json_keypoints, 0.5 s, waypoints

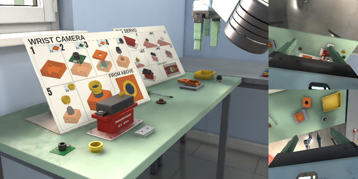R 560 -111 246, 0 0 -100, 0 -100 0, 110. L 400 350 244, 0 0 -100, 0 100 0, 110. Base. Camera 82 1148 330, 57 -78 -26, -81 -59 0
{"right": {"points": [560.4, -111.5, 365.8, 560.0, -46.4, 245.9, 559.8, -176.4, 245.8]}, "left": {"points": [399.8, 350.2, 363.6, 399.9, 415.1, 243.6, 399.9, 285.1, 243.6]}, "base": [0.0, 0.0, 0.000]}

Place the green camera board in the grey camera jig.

{"right": {"points": [577.4, -128.8, 361.8, 577.4, -63.9, 241.8, 577.2, -193.9, 241.8]}, "left": {"points": [399.9, 350.3, 363.3, 399.9, 415.3, 243.3, 399.9, 285.3, 243.3]}}
